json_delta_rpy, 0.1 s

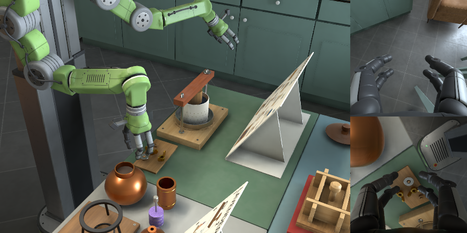R 369 -145 862, 0 0 -100, -86 51 0, 42, tips 18 -29 147, 18 29 146, -18 29 147, -18 -29 146. L 348 665 928, 32 56 -77, 87 -50 0, 69, tips 19 43 147, 18 -43 146, -18 -42 147, -18 43 146. Base. Camera 950 -974 1676, -39 73 -56, 88 48 1

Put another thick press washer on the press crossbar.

{"right": {"position": {"x": -0.3, "y": 0.5, "z": -5.3}}, "left": {"grip": 0.56}}
